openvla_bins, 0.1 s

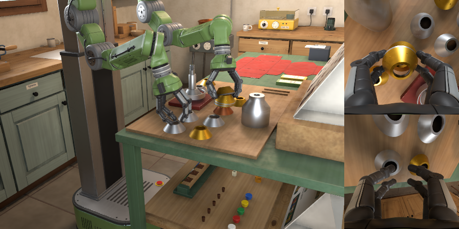R 19 11 1085, 32 91 26, 89 -19 -42, 26, tips 18 -21 146, 18 21 147, -18 21 146, -18 -21 147. L 197 -74 1235, 6 100 7, -99 7 -10, 61, tips 19 39 146, 18 -39 146, -18 -39 146, -18 38 147. Base. Camera 481, -3 -93 -38

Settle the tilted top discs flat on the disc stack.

128 128 128 128 128 128 54 128 128 128 128 128 128 128 128 128 128 128 128 128 127 127 137 127 129 123 128 128 128 128 128 128 128 128 128 128 128 128 128 128 128
